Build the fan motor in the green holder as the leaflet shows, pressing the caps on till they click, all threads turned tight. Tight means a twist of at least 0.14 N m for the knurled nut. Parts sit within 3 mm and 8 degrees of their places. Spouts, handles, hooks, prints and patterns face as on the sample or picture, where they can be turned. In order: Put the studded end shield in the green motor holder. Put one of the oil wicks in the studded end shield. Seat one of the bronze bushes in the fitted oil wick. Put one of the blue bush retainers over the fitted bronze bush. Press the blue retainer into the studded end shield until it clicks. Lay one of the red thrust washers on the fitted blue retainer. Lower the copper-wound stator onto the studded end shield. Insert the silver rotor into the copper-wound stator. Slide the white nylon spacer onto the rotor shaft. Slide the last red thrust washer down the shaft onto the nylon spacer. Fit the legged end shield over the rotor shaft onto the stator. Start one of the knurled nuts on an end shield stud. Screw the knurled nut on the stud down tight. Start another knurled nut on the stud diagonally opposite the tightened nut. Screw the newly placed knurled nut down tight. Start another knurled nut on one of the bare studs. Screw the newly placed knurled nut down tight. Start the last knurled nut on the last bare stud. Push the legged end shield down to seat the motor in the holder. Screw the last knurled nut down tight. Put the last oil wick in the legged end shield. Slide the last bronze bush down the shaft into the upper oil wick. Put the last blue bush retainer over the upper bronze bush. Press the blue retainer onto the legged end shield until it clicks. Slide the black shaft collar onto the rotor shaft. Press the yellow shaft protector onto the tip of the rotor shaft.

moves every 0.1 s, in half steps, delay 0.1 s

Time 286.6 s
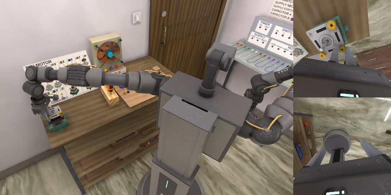C542 R645718435500600500581500442110e683602420 L361711433500600500501500400020e424633430

hold
hold
L502500499500544500500e505482496
L500500500500588500500
L500500500500608500500
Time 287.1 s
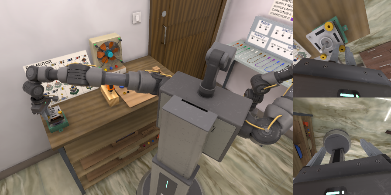C542 R645718435500600500581500442110e683602420 L361711433500600500482500402020e425632430

L500500500500608500500
L500500500500608500500
L500500500498608501500
L500500500498608501500
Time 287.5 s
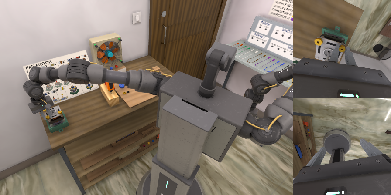C542 R645718435500600500581500442110e683602420 L361711433500600501418500443020e426626429

L500500500498608501500
L500500500498608501500
L500500500498608501500
L500500500498608501500
